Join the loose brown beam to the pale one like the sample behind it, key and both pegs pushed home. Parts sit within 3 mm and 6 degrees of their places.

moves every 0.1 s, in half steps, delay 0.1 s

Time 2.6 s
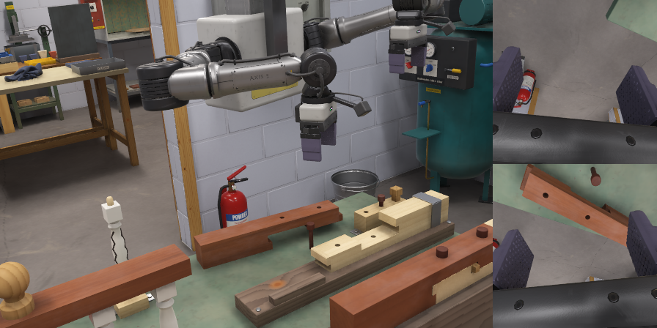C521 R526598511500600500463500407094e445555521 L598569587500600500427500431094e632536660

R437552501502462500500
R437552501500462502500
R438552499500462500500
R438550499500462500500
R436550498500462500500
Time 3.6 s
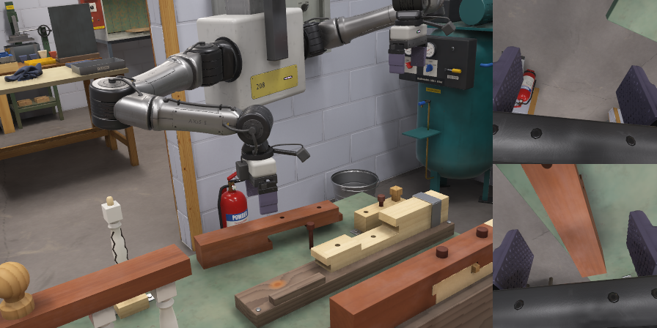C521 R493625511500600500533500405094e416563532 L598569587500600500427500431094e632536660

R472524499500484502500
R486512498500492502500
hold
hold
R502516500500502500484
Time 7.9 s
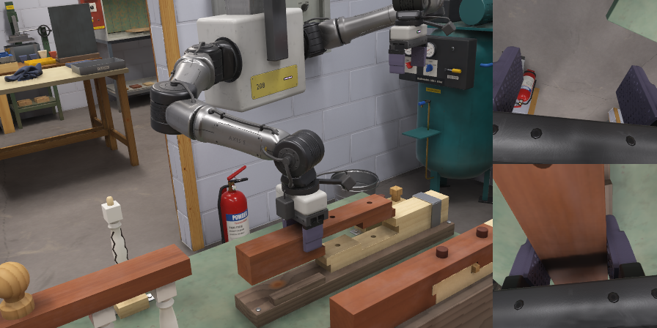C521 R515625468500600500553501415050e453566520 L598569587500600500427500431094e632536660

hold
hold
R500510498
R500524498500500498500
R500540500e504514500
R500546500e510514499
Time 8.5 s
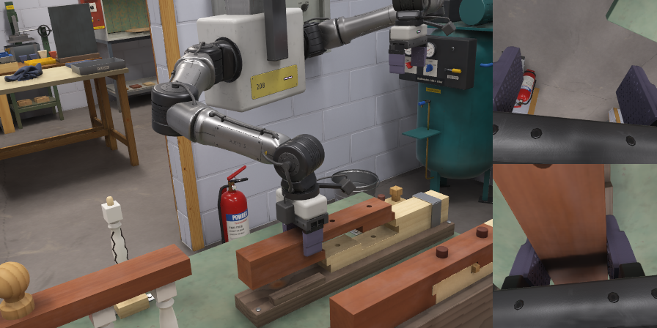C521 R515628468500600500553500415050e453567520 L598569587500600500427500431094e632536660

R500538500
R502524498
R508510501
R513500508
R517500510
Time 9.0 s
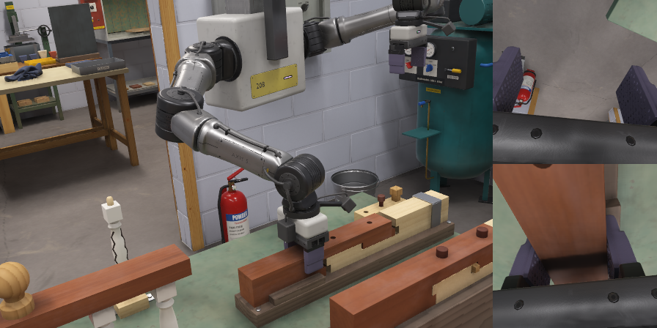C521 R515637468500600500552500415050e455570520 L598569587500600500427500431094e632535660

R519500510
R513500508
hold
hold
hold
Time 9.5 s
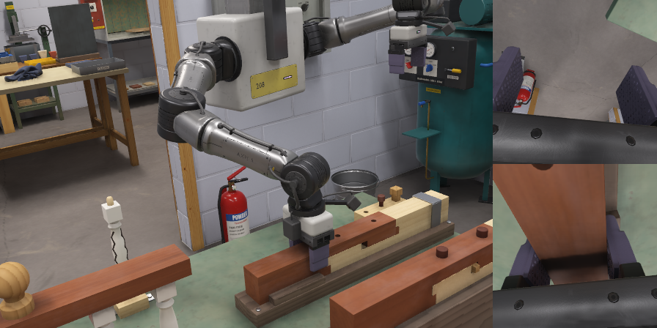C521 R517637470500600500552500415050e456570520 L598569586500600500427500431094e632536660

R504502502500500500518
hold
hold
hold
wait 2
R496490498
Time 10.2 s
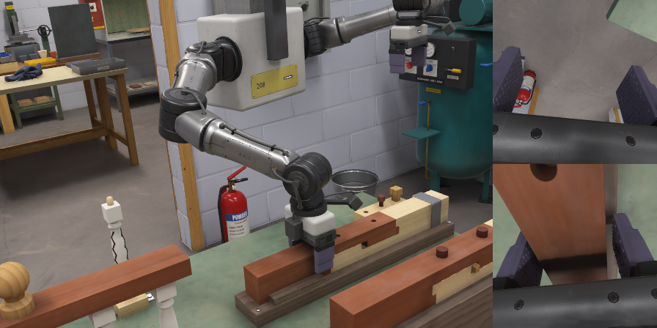C521 R518637470500600500553500415068e457570520 L598569587500600500427500431094e632536660

R498476500
R502452502500502500500
R501426506500508500500
R502426514500518500500
R503452523500530500500e480472502
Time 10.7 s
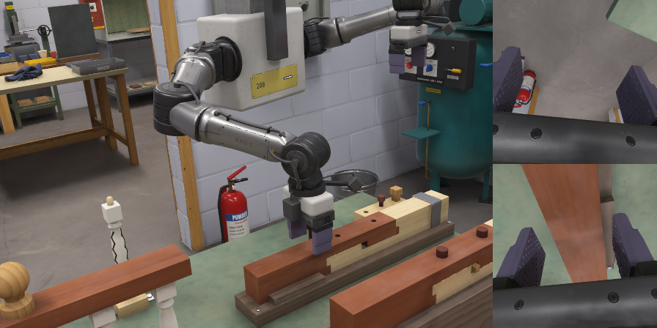C521 R518625471500600500549500413068e454566520 L599569586500600500427500431094e632536660

R504480531500538500466
R504494533502540500500
R502502530502538500500
R503506529500538500500
R504506531500540500500
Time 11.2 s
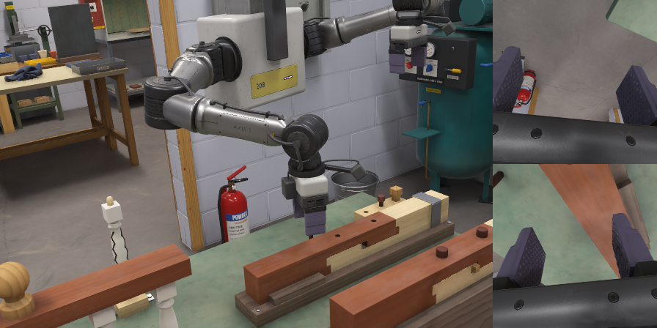C521 R519621480500600500512500401058e449563520 L598569586500600500427500431094e632536660

R504506531500540500500
R504508531500538500500
R504508531500538500500
R504508531502540500500e494498501
R504506531502540500500e494496501
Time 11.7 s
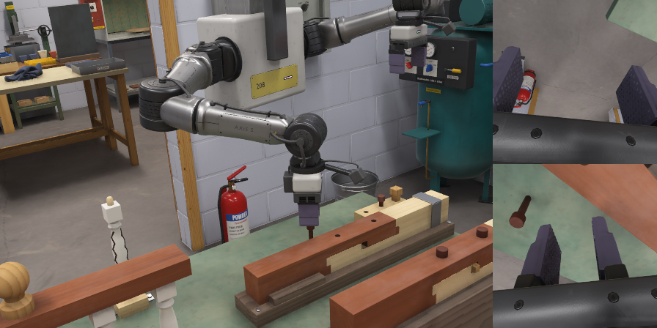C521 R520623487500600500479500402034e447564521 L598569586500600500427500431094e632536660

R504506531500538500500e492496501
R502506530500538500500
R502506530500540500500
R505506529500540500500
R504508531500538500500
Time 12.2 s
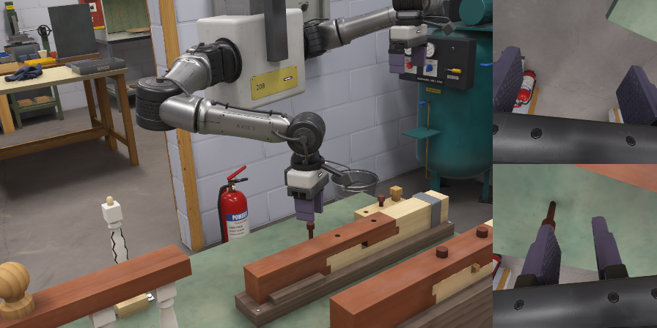C521 R521625496500600500442500418034e445563521 L598569586500600500427500431094e632536660

R504506531500538500500
R502506530500538500500
R503506529502536500500
R503506523502530500500
R504504517500522500500
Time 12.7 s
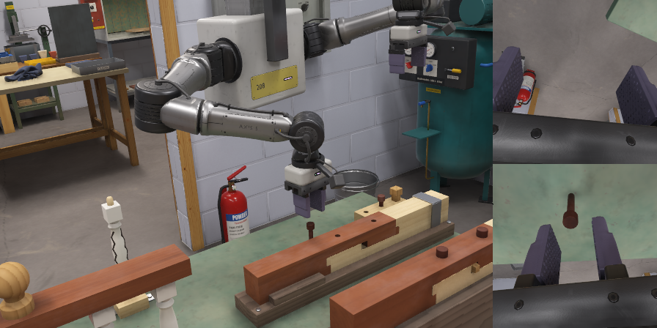C521 R522626503500600500420500440034e444564521 L598569586500600500427500431094e632536660

R503502510500514500500
hold
hold
hold
R498510500
R498522500
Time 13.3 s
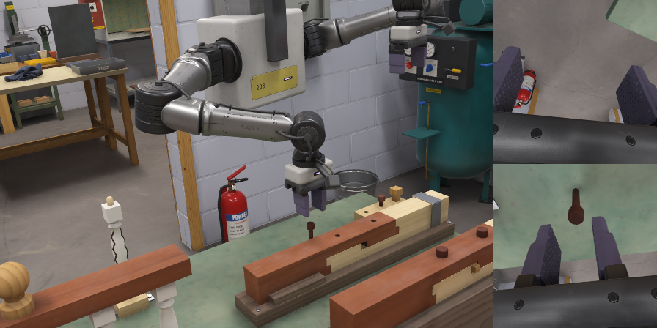C521 R523627505500600500415500447034e444565521 L598569586500600500427500431094e632536660

R498534502e502506500
R500540502
R500536500
R498526500
R498512498
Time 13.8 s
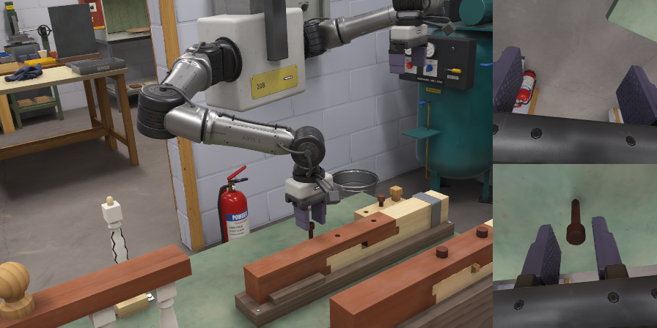C521 R522636506500600500415500447034e445568521 L599569587500600500427500431094e632536660

hold
hold
R502500502500500498466
hold
R500500500
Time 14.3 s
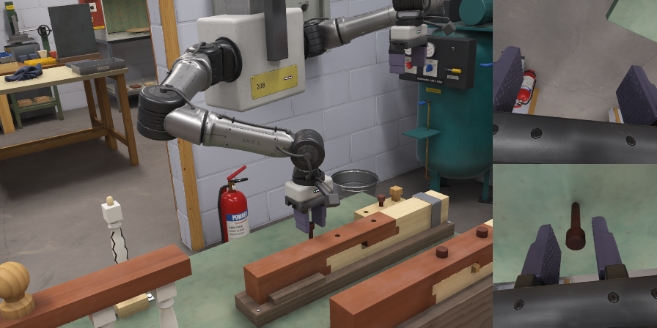C521 R522637506500600500415501447034e445568521 L598569586500600500427500431094e632536660

hold
hold
hold
hold
hold
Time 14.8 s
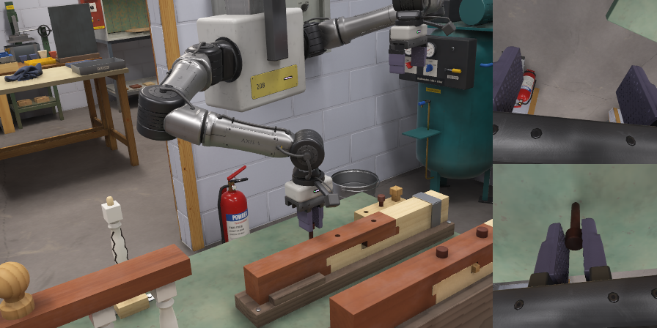C521 R522637505501600500415501447016e445568521 L598569586500600500427500431094e632536660

R500496500
R500484500
R502468500
R509442505
R524426515
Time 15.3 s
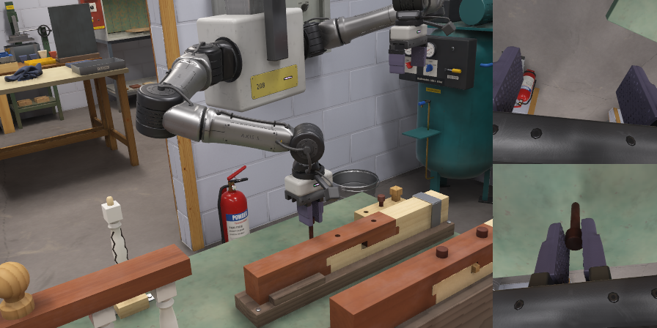C521 R523630506501600500415501447016e445566521 L598569586500600500427500431094e632536660

R553440530e539476493
R579468546e570486490
R592490555e584496492
R594500557e589502496
R590504553e591504501
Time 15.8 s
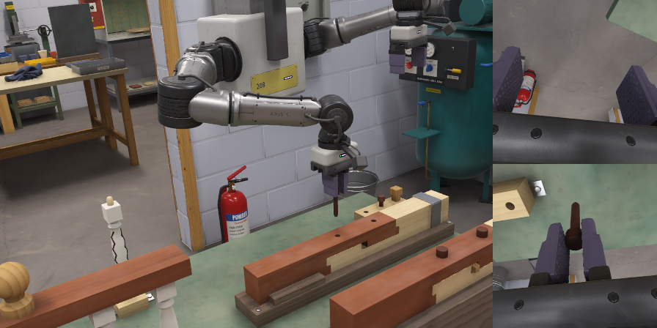C521 R543621518500600500415500447016e462563519 L599569587500600500427500431094e632535660

R583506548e586502504
R562504537e562506507
R537500525500500500500
R517500510
R504504502
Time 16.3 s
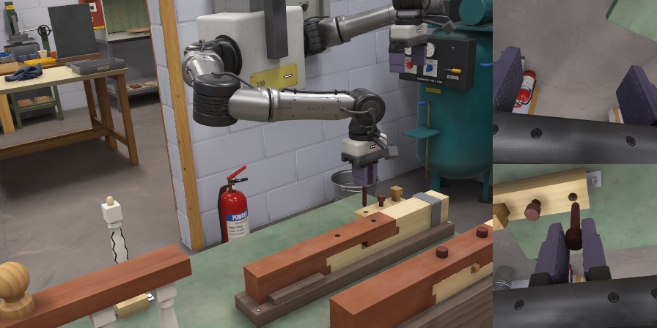C521 R557622526500600500415500447016e476563520 L599569586500600500427500431094e632535660

hold
R500500500
hold
R502510498
R502520498500500498500
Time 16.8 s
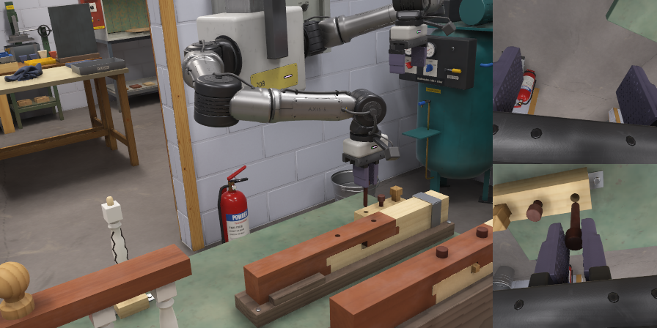C521 R558623526500600500415500447016e477564521 L598569586500600500427500431094e632535660

R500526500
R500528500
R500538498
R500544500
R500538502
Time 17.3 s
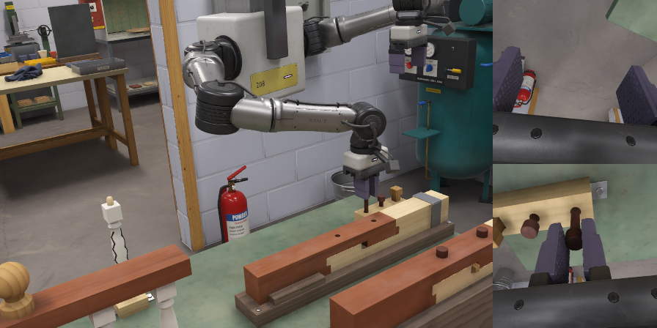C521 R558631526501600500415501447016e477568521 L598569586500600500427500431094e632535660

R500528500
R500514498
hold
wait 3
R500500500500500500516
hold
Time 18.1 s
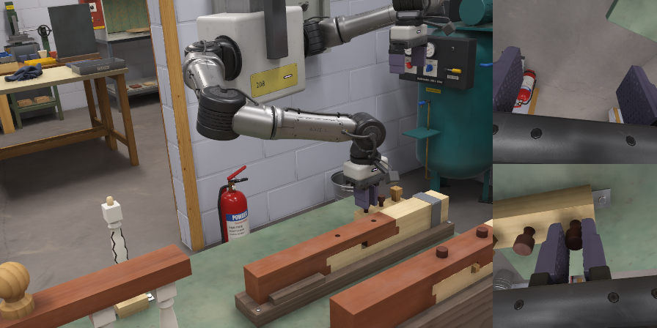C521 R558636526501600500415501447016e478571521 L598569586500600500427500431094e632535660

hold
hold
hold
hold
R500492500
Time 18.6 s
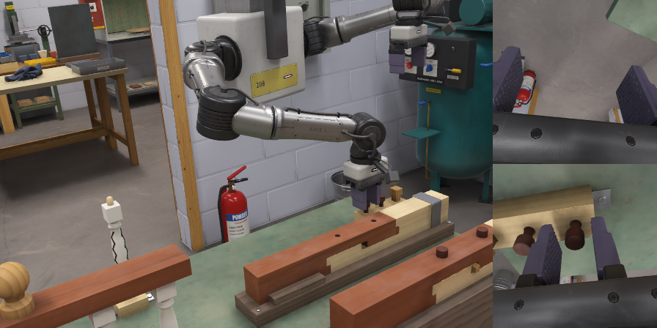C521 R558636526501600500415501447032e478571521 L598569586500600500427500431094e632535660

R500478500
R505462505505500505500
R516452514515500510500
R529456524524500515512e547480508
R535474528528500517500
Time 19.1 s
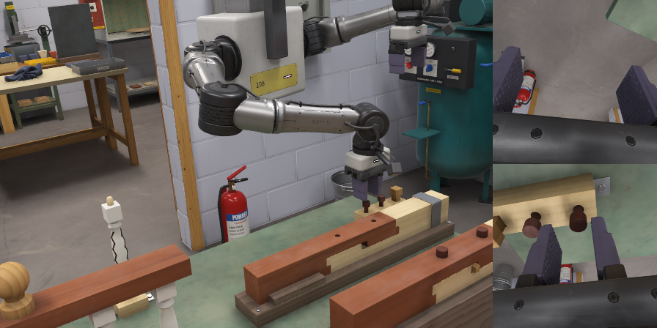C521 R560627528496600508415501447032e483567522 L598569586500600500427500431094e632535660

R537486530530500520500
R534490532532500522500
R534490532532500520500
R537488530532500520500
R535490528530500520500
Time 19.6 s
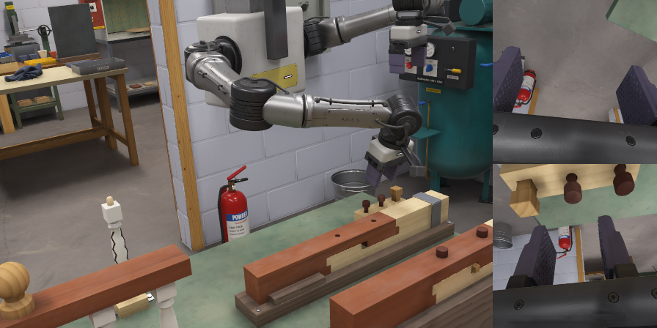C521 R569623535480592533415501447044e497569526 L598569586500600500427500431094e632535660

R533490528528500519500
R527492523524500515500
R520492516517500510500
R509496509509500507500
hold
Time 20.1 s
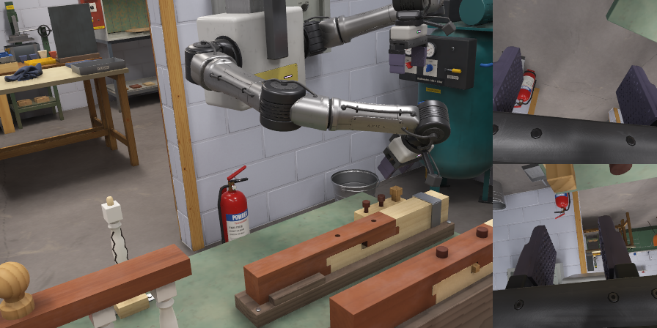C521 R577621542467578554415501447044e513573535 L599569587500600500427500431094e632535660

R500500500
hold
hold
R502512500500500500494
R502526500
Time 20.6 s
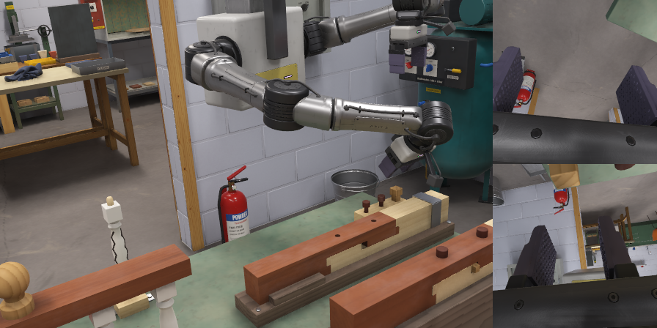C521 R577621542466576555415500447044e514573536 L598569586500600500427500431094e632535660

R500542500
R500548498
R500542498
R502528500
R500512500498500498500
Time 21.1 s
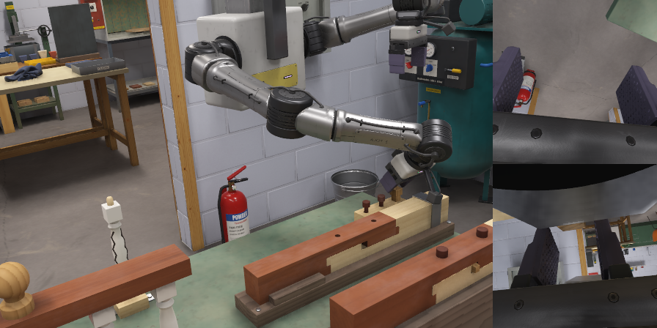C521 R577632542466576555415500447038e517579539 L598569587500600500427500431094e632535660

R500504500
hold
R500500500500500500462
hold
hold
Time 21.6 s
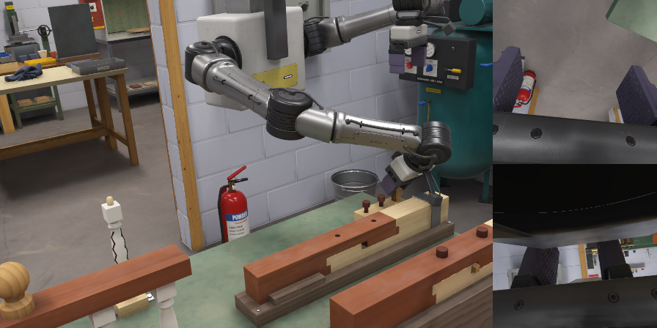C521 R577632542467577555415500447038e516580539 L599569586500600500427500431094e632535660

hold
hold
hold
R500496500e504490498
R500486500
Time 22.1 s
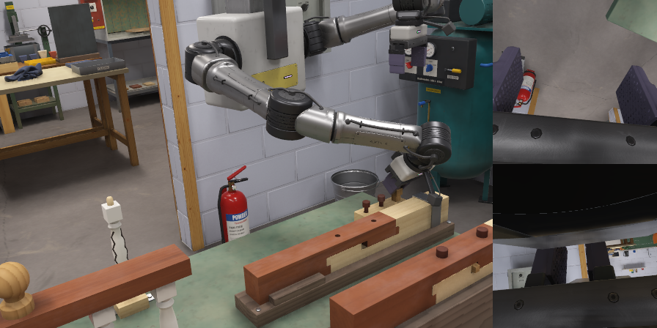C521 R577632542467577555415500447021e516580539 L598569586500600500427500431094e632535660

R502470500
R500442498498500500500
R500420498494500497500
R501424494483500490500
R499442494474500483500
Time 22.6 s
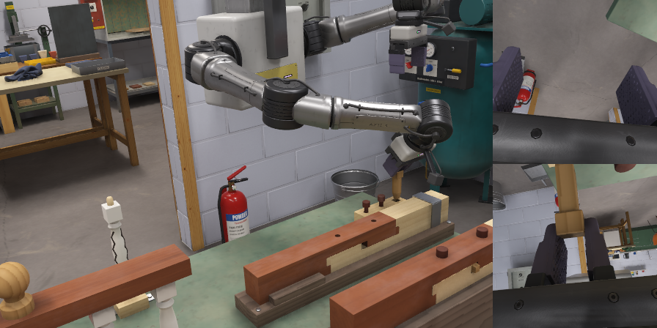C521 R578617541469581549415500447021e512570534 L599569586500600500427500431094e632535660

R487464488470500480500
R474486483470500480500e444466465
R465504476470500482500
R459514471470500482500
R457518469470500480500
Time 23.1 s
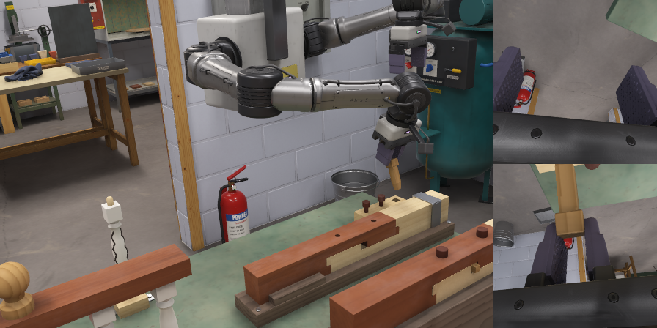C521 R571614536485596524415500447021e496562525 L598569586500600500427500431094e632536660

R455522471470500480500
R455520471470500480500
R455518471468500480500
R455518471468500480500
R455520471470500480500e431494490
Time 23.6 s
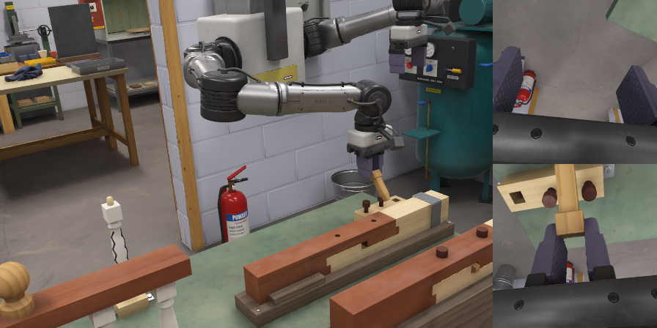C521 R558619528504600494415500447021e477562520 L598569586500600500427500431094e632536660

R455524471470500480500e434500492 Le500496498
R457524471470500482500
R455530471470500482500
R455530471468500480500
R455532471468500480500
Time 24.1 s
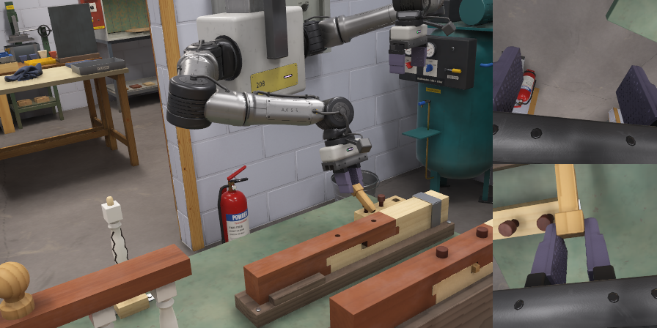C521 R546626520521592467415500447021e459564520 L599569586500600500427500431094e632535660

R455534471468500480500
R455538471468502480500
R455540471470500480500
R457538473470500480500
R461534475472500483500e456526513
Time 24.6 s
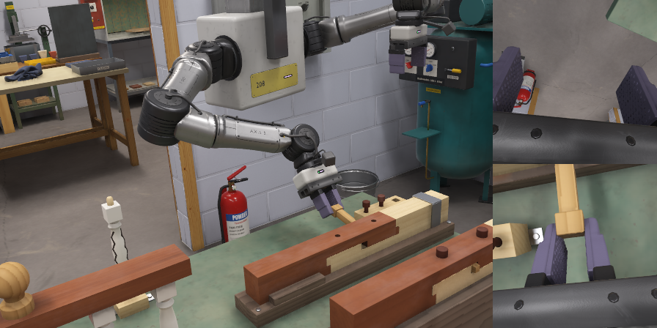C521 R534636513536574443415500447021e443573522 L598569586500600500427500431094e632535660

R472526483479500488500e473516509
R481516488487500492500
R493506493
R498502498
hold
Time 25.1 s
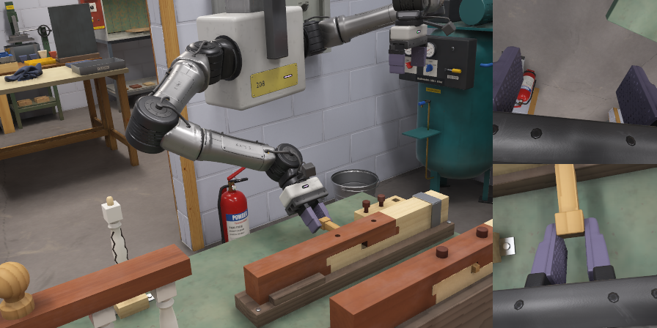C521 R530640510540564435415500447021e439575524 L598569586500600500427500431094e632535660

hold
R505498491
R510498481
R515498478
R515498474
R518500470
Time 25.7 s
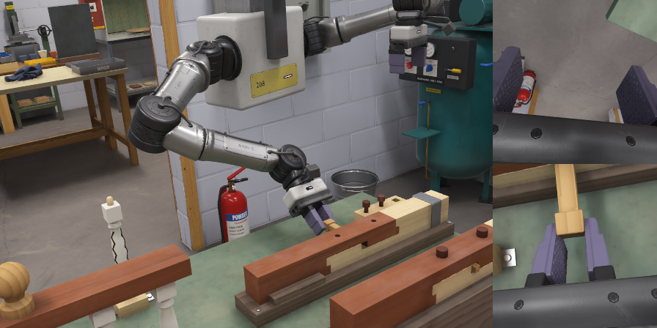C521 R532640505540565435415500447021e441575523 L598569586500600500427500431094e632535660

R520500464
R525500463
R524500465e523496495
R520498470e519490494
R512498479
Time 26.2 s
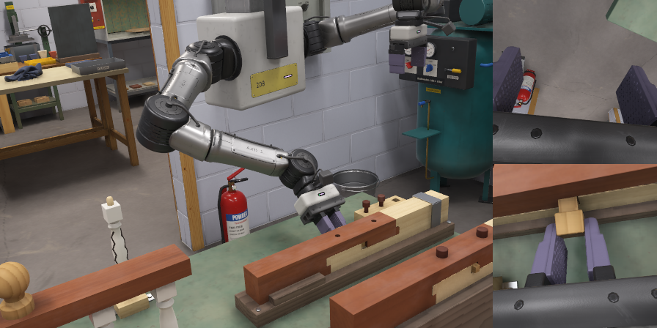C521 R538640496540565435415500447021e446574522 L598569586500600500427500431094e632535660

R507500491
hold
hold
R502500496498500500513
hold
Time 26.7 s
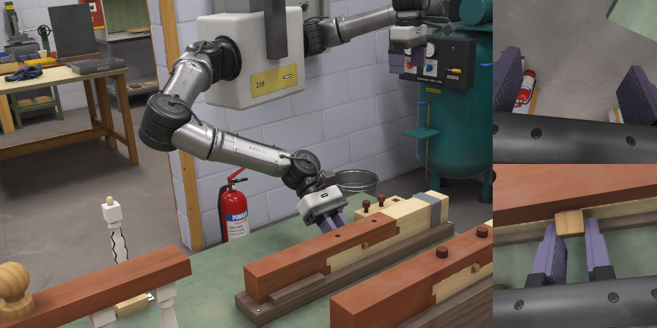C521 R538640495540565435415500447021e447574522 L598569587500600500427500431094e632535660

hold
hold
hold
R500500500
R498498502
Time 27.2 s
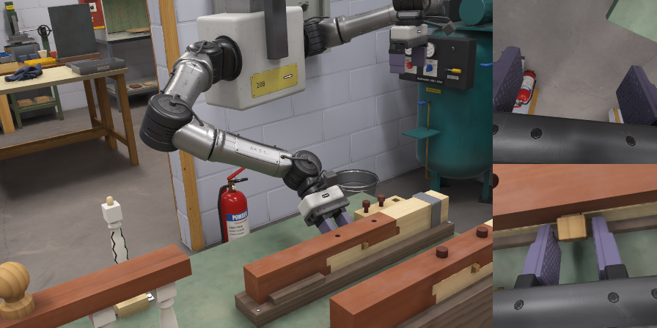C521 R539640495540564435415500447034e447574522 L599569586500600500427500431094e632535660

R497486506502500500500
R495470509504500502500
R494452517511500507500
R497440526523500513500
R506444531528500517500
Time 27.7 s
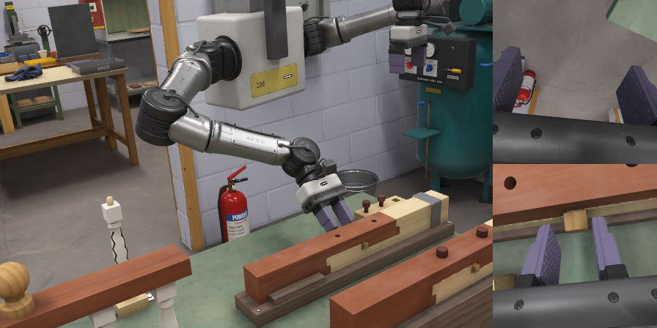C521 R538630499537572441415500447034e445569522 L598569587500600500427500431094e632535660

R518456536532500520500e529456491
R535474548534500522500e552466490
R548486554532500522500e574476491
R559498561532500520500
R563504564532500520500
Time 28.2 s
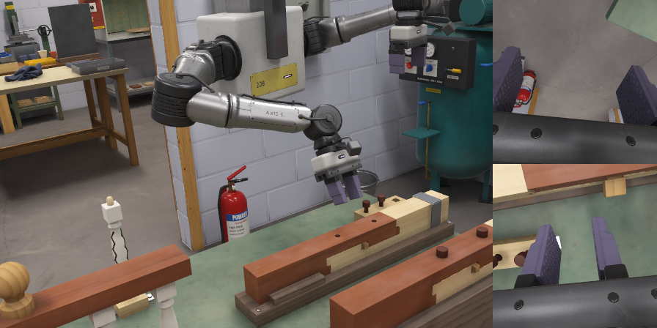C521 R548624511521591465415500447034e459561519 L599569586500600500427500431094e632535660

R565506566532500520500
R565506566534500520500
R563504564532500520500e593504513
R557504559528500517500e585502516
R543504543521500512500
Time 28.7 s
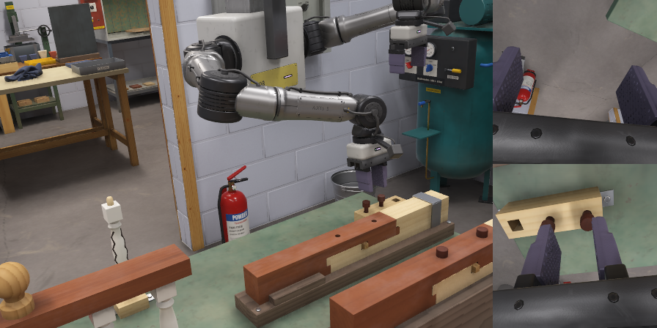C521 R565625528504600493415500447034e484562522 L599569586500600500427500431094e632535660

R527504527513500508500
R511502511508500503500
R504500502
R500498500500500500500
hold
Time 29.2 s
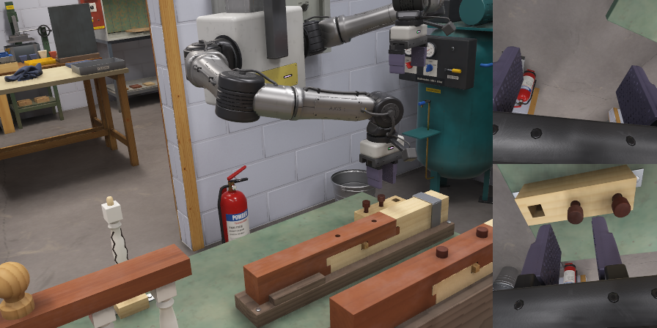C521 R568625532500600500415500447034e489563523 L598569586500600500427500431094e632535660

R500502500
R500510500
R498522500
R500534500
R500542500
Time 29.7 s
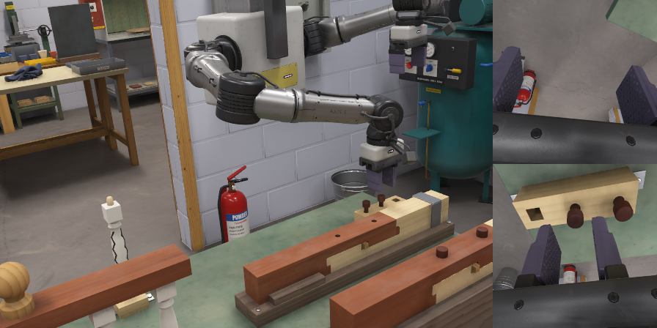C521 R568629532500600500415500447034e489564523 L598569586500600500427500431094e632535660

R500538500
R500524500
R500512500
hold
hold
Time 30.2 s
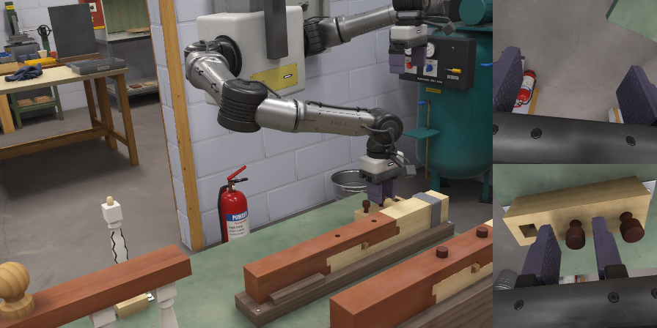C521 R568636532500600500415500447034e490569524 L598569586500600500427500431094e632535660

R500500500500500500466
hold
hold
hold
hold
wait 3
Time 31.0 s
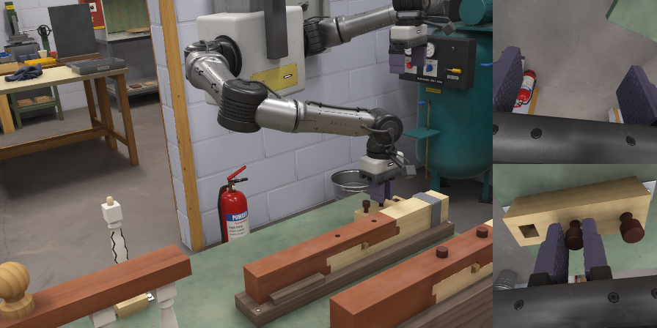C521 R568636532500600500415500447017e490569524 L598569586500600500427500431094e632535660

R500496500
R500484500
R500468498
R500440498e495464495
R498416496e495452495
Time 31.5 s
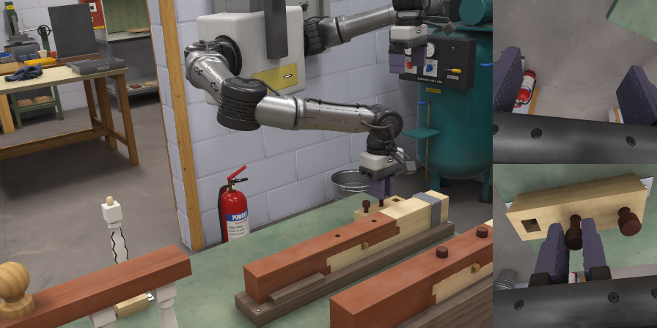C521 R568632532500600500415500447016e489567524 L598569587500600500427500431094e632535660

R494406483e487450492
R488412464e481458494
R475442435e471476493
R470470412e469488492
R466496399e473498493
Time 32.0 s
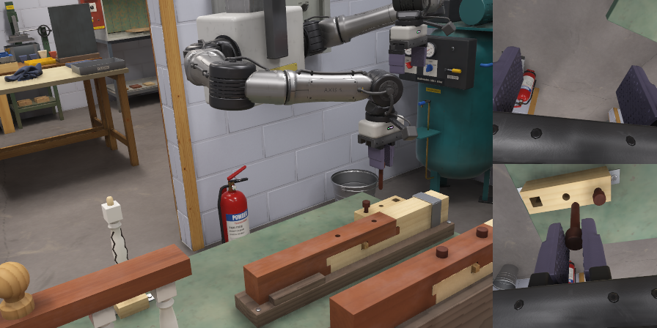C521 R565610522500600500415500447016e483556521 L598569587500600500427500431094e632535660

R466502399
R467506403
R470504412
R478500433
R487500456
